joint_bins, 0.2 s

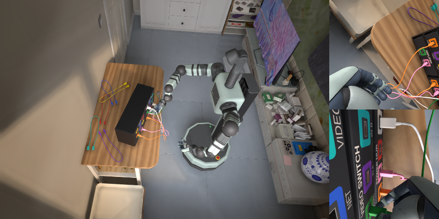R joints 72 23 98 88 51 41 116, 623 -26 116, 93 31 -19, -19 -3 -98, 0, tips 4 34 103, 13 50 106, 5 38 53, -8 36 47. L joints 155 38 -41 120 -43 -22 52, 416 306 219, 28 -94 -19, -43 -29 86, 24, tips 12 -21 104, 18 -58 106, 3 -57 105, -10 -58 102. Torso joints 714. Base. Camera 674 965 1658, -10 -54 -83, -99 9 5

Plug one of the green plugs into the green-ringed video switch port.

127 127 127 130 128 130 129 0 128 128 128 128 128 128 128 128 128 128 128 128 128 128 128 128 128 128 128 74 128 128 128 128 128 128 128 128 128 128 128 128 128 128 128 128
